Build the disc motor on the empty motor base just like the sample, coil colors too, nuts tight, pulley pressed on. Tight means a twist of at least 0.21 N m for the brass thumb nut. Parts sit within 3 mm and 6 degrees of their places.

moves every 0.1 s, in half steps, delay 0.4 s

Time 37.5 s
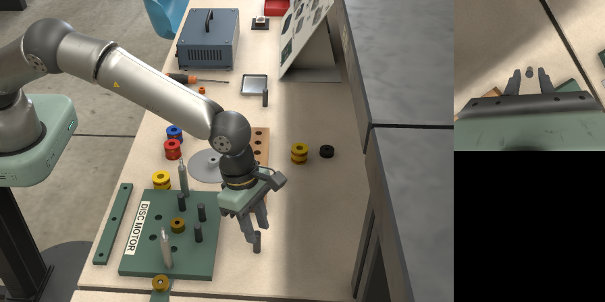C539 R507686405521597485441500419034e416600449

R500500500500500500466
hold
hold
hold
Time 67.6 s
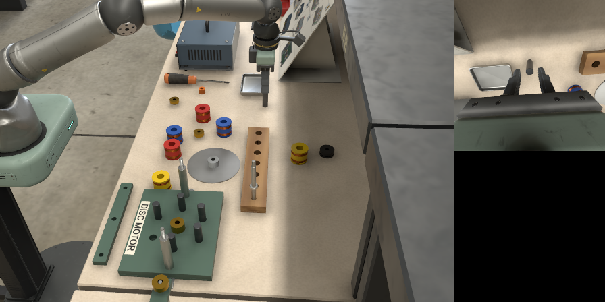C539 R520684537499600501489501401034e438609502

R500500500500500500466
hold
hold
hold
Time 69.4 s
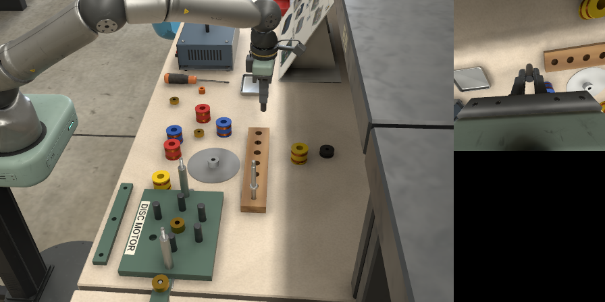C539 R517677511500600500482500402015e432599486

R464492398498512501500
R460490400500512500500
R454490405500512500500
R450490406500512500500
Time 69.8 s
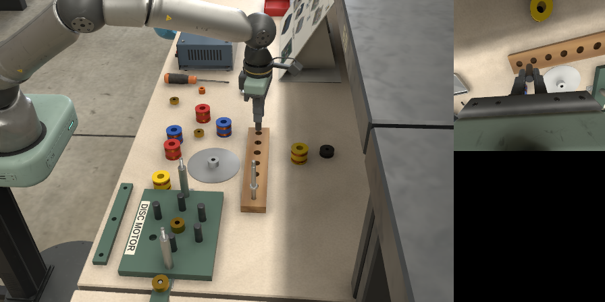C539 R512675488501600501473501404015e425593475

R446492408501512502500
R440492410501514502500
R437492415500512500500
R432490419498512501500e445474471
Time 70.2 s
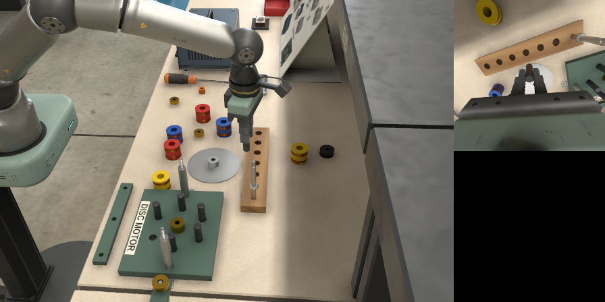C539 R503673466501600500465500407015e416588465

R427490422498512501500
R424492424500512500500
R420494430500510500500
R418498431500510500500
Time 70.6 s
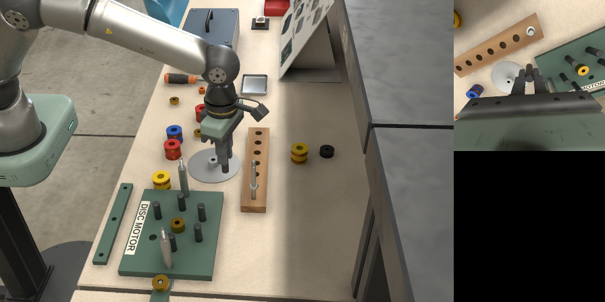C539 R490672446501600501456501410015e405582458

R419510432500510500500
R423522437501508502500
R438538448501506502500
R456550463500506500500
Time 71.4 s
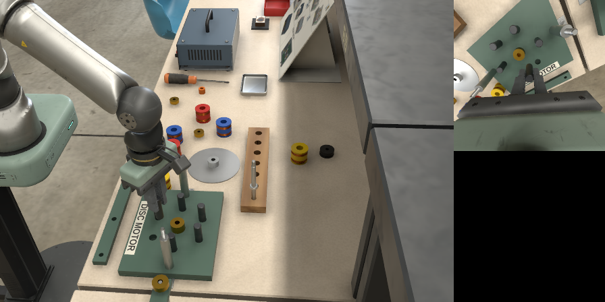C539 R457675415500600501443501418015e384574450

hold
R500500500
hold
R500504500e496506491
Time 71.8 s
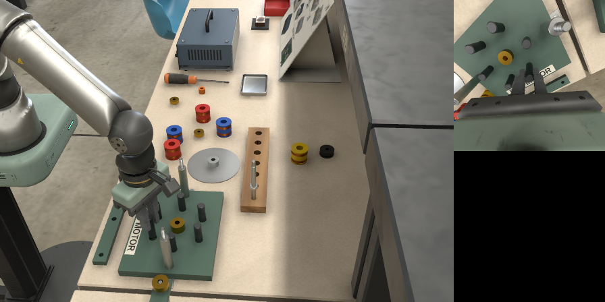C539 R453683413500600500441500419015e385576448

R500508500e496506491
R500510500e501504494
R500508500e503502498
R499508498
R500508500
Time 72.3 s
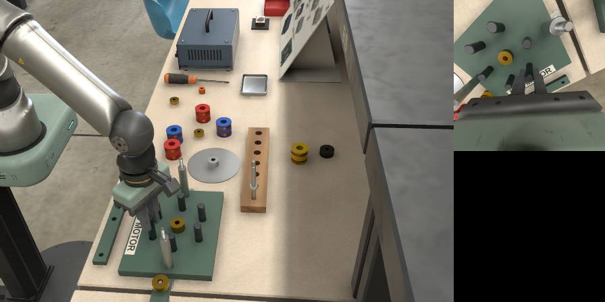C539 R453683413500600500441500419015e385577447

R500508500
R500508500
R500508500
R500508500
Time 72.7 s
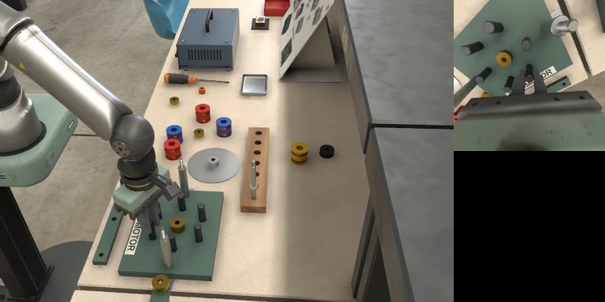C539 R453686413500600500441500419015e385577446

hold
hold
R500500500
hold
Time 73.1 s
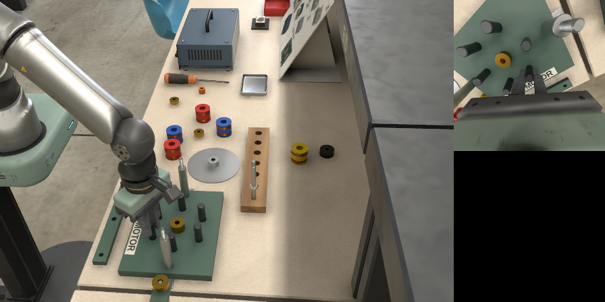C539 R453687413500600500441500419015e386578446

hold
hold
R500500500500500500510
R500500500500500500508
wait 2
R500494500
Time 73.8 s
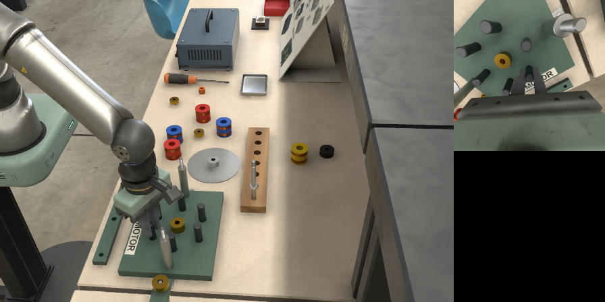C539 R453688413500600500441500419016e386578445

R500478500
R504462502
R509452506
R520450515499500498500
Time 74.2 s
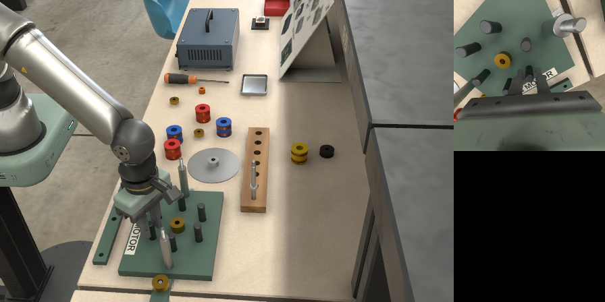C539 R453688413500600500441500419023e386578445

R542460531498500497500
R564474548498500497500
R575490557498500497500
R580500560497500495537
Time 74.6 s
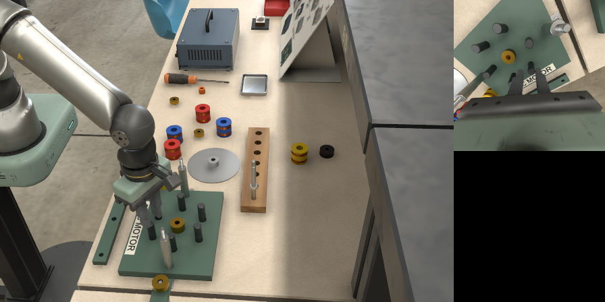C539 R455679414500600500441500419023e384576448

R583506561495500494500
R583508561495500494500e545518515
R582508562497500492500
R582506559496500491500
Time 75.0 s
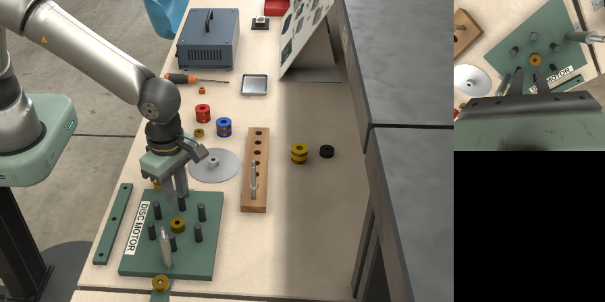C539 R469674424503600498441500419023e389575453

R583506561494500492500
R583506561494500492500
R582506562495500494500
R580506560495500494500
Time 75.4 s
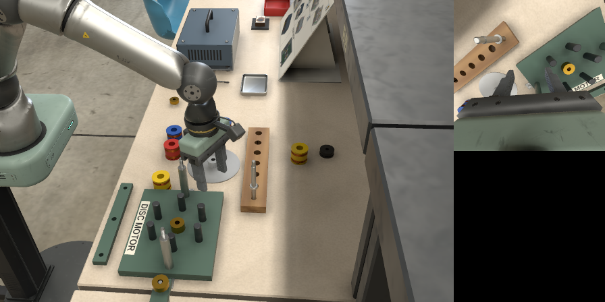C539 R487676438508600495441500419060e400579457

R583508561494500492500
R583508561494500492500
R583506561495500494500e554550535
R582506562495500494500
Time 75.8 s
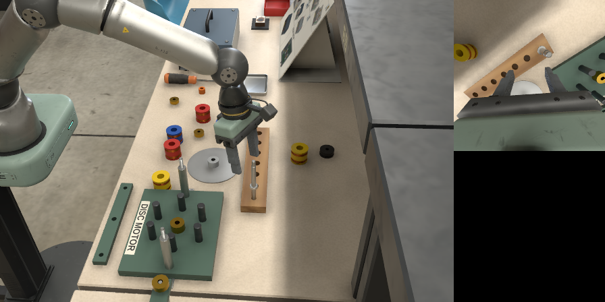C539 R505677452513599491441500419060e412585463

R579510559497500495500
R570516553497500495500
R547524535
R527522520
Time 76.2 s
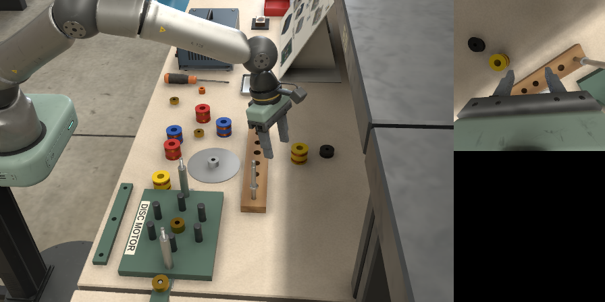C539 R524679465518598487441500419060e425594471

R510512507500500497500
hold
hold
hold
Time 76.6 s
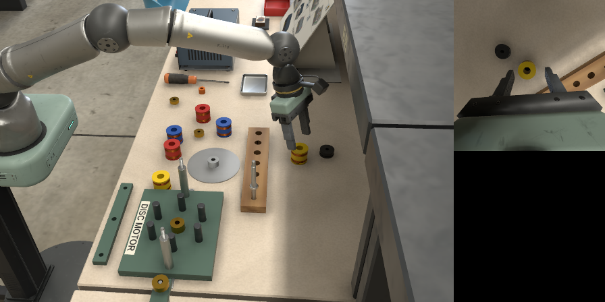C539 R537683475520597485441500419060e435607480

R501520502
R500540500
R500544500
R500530500
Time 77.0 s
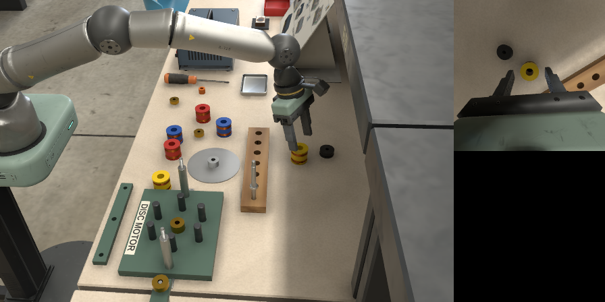C539 R537683476521597485441500419060e436609481

R500514500
hold
hold
R500500500500500500460
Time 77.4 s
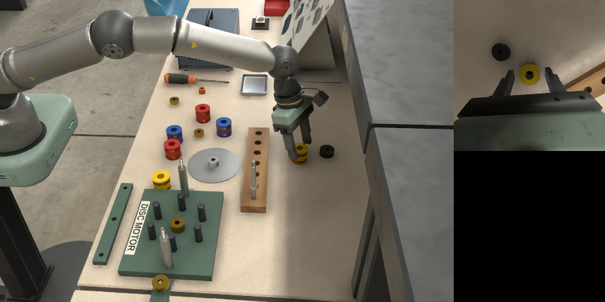C539 R537691476521597485441501419060e437611481

R500500500500500500460
R500500500500500500460
hold
hold
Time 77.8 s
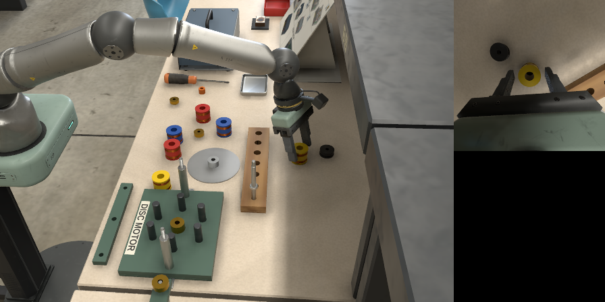C539 R537692476521597485441501419055e438612481

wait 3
R497482500
R492464496
R468450486
R444450476500502500500
R425456468500504500500e441418469
R414470463
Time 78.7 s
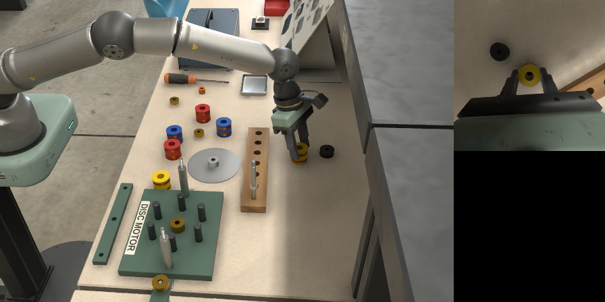C539 R537691476521597485441500419041e437611481

R409480459501504502500
R409482455501506502500
R412484450498506501500
R414484446498506501500
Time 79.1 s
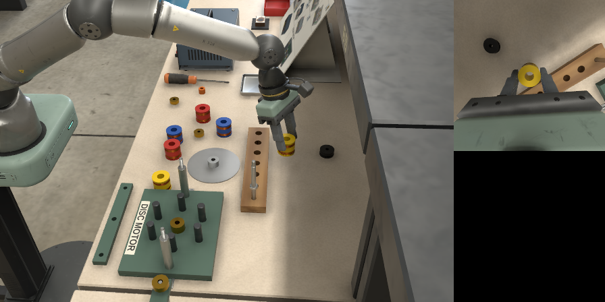C539 R526681471521596485440501420041e428596476

R419484442501506502500
R423484434501506502500
R427484429500506500500e444470476
R433482427500506500500
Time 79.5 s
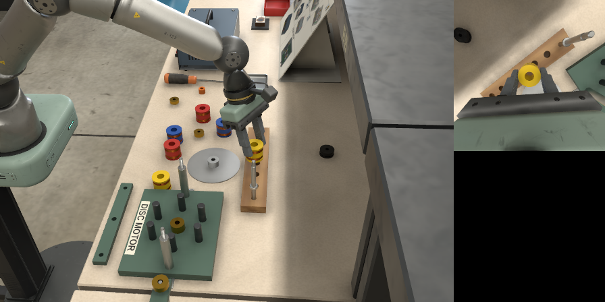C539 R507677461521596484437500422041e413581472

R438482421
R442484419501504502500
R445486414500506500500
R453486411498506501500
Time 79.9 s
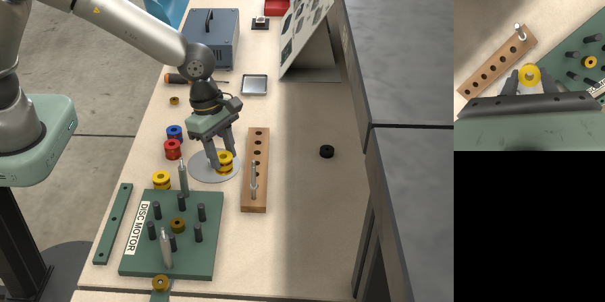C539 R489673447520597483434501425041e399573468

R457488410498504501500
R460494410500504500500
R464508420500504500500
R472522437e489516464
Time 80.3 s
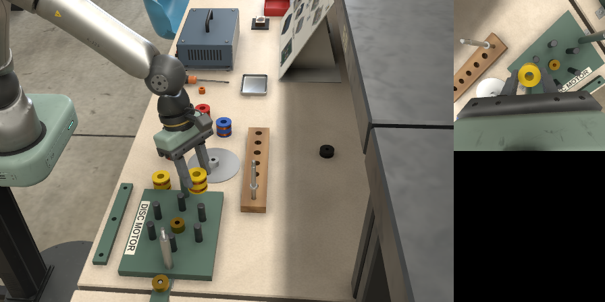C539 R476670429519597483431501428041e390569463

R482528461500502500500
R492526481
R499516496
hold
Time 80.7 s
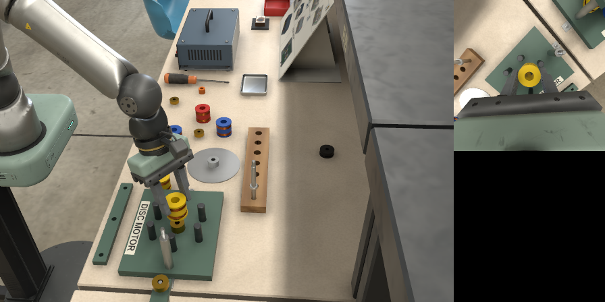C539 R467669409518597482429500430041e385571457

hold
hold
hold
R498504501
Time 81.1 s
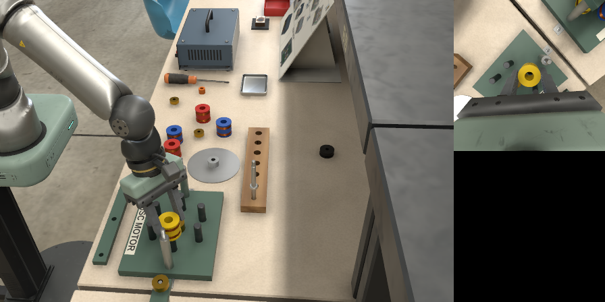C539 R465675404518597482428500430041e385573452

R498508501
R500510500
R501510502
R501510502
R500510500
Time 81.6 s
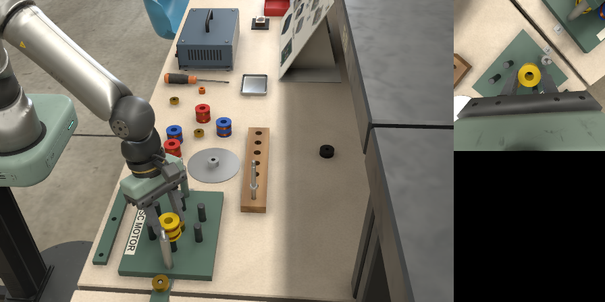C539 R465676404518597482428500430041e385573452

R499510498
R499510498
R500510500
R500510500
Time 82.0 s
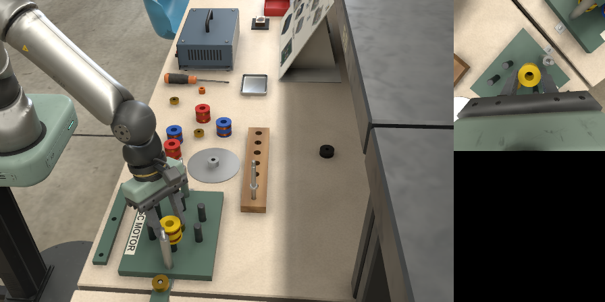C539 R465678404518597482428500430041e386574452

R500508500
R500508500
R500510500
R500510500
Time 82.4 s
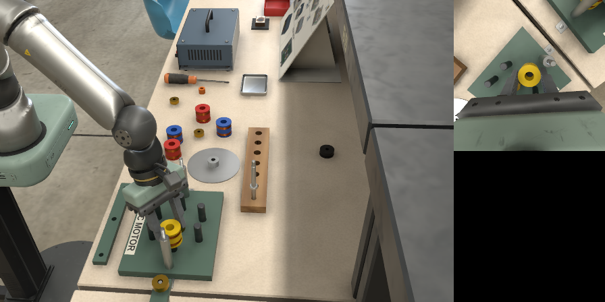C539 R465680404518597482428500430041e387575451

R500510500
R500510500
R500510500
R498510501
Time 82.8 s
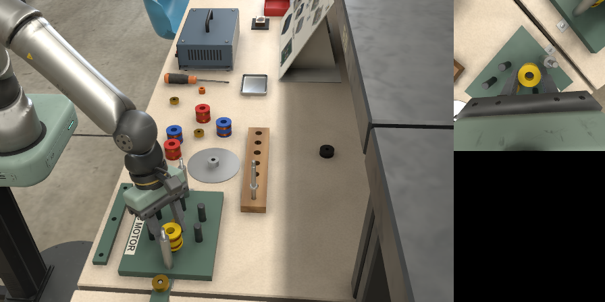C539 R465683404518597482428500430041e388576451

R498510501
R500510500
R500510500
R500508500
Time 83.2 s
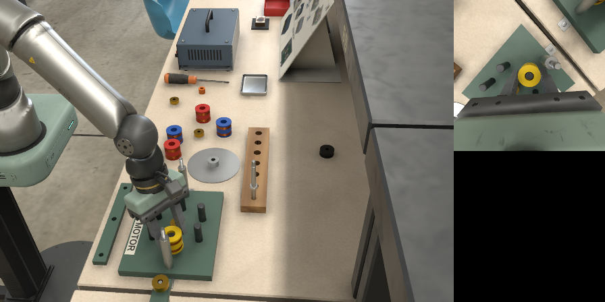C539 R465685404518597482428500430041e389577450

hold
hold
R500500500
hold
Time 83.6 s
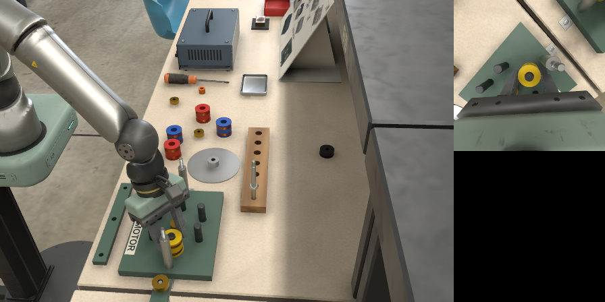C539 R465687404518597482428500430041e390577449

hold
hold
R500500500500500500510
R500500500500500500508
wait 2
R500494500
